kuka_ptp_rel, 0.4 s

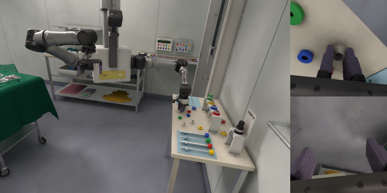R joints 128 38 -104 98 -59 96 -122, 485 -182 1184, 0 0 -100, 0 -100 0, 94. L joints 78 82 -95 109 83 -74 -60, 410 481 830, 0 0 -100, -100 -3 0, 20. Torso joints 258. Base. Camera 1377 -204 1464, -84 33 -43, 33 94 7

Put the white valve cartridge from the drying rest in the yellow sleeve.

R: PTP_REL {A1 -0.01, A2 -0.03, A3 0.00, A4 -0.05, A5 -0.01, A6 0.00, A7 -0.02}
L: PTP_REL {A1 3.80, A2 0.24, A3 4.39, A4 -5.09, A5 4.10, A6 -7.09, A7 0.57}
L: GRIP(0.0)
